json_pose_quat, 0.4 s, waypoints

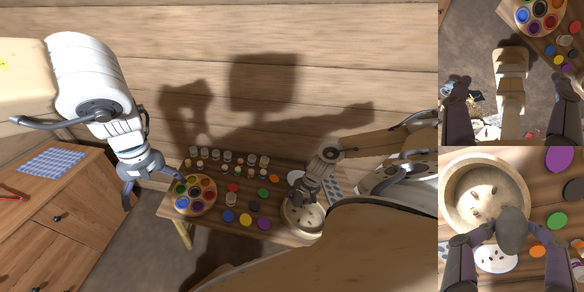R 177 -520 118, 0 0 -100, 84 53 0, 35, tips 0 -26 144, 0 26 145. L 349 -17 390, 0 0 -100, 0 -100 0, 126, tips 0 75 146, 0 -74 147. Base. Head -32 42. Camera 86 -49 745, 63 -39 -67, -53 -85 0
{"right": {"position": [0.177, -0.520, 0.118], "rotation": [0.002, -0.482, -0.876, 0.000], "gripper": 0.035, "thumb": [0.000, -0.026, 0.144], "index": [0.000, 0.026, 0.145]}, "left": {"position": [0.349, -0.017, 0.390], "rotation": [0.001, -1.000, 0.000, 0.002], "gripper": 0.126, "thumb": [0.000, 0.075, 0.146], "index": [0.000, -0.074, 0.147]}, "base": [0.000, 0.000, 0.000], "head": [-0.557, 0.732]}

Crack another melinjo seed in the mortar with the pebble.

{"right": {"position": [0.207, -0.491, 0.103], "rotation": [-0.002, -0.368, -0.930, 0.001], "gripper": 0.020, "thumb": [0.000, 0.005, 0.130], "index": [0.000, -0.021, 0.119]}, "left": {"position": [0.347, -0.015, 0.391], "rotation": [0.001, -1.000, 0.000, 0.001]}, "base": [0.000, 0.001, 0.000]}
